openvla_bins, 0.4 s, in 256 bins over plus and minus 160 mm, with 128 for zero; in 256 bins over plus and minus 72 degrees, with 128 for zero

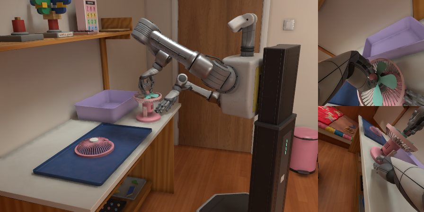R 81 42 1836, -2 96 27, -74 17 -65, 39, tips 30 105 101, 29 155 104, 5 166 110, -19 157 105. L -71 -92 1679, 3 96 29, 100 -5 8, 18, tips 16 -32 134, 25 -67 135, 7 -66 135, -11 -47 60. Base. Camera 594, -3 -95 -30

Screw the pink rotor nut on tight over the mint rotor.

128 128 128 128 128 128 60 128 128 128 128 128 128 128 128 128 128 128 128 128 129 128 130 206 152 7 128 127 129 128 128 128 128 128 128 128 128 128 128 128 128
